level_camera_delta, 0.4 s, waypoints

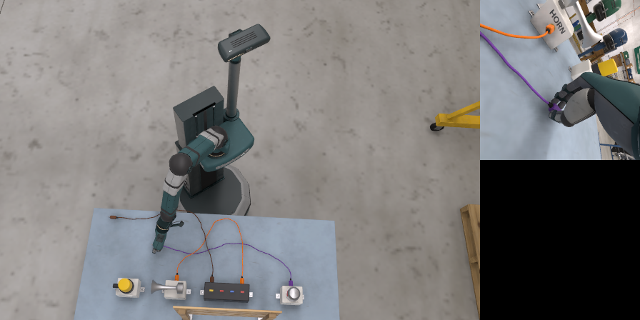R -304 2248 511, -28 96 2, -22 -4 -98, 11, tips 15 31 124, 24 56 125, 6 58 125. Base. Camera 3116, 5 91 41, 100 -5 0

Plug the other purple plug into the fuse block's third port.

R535465492505486503489t501512497i498493498m500494498 B500500500
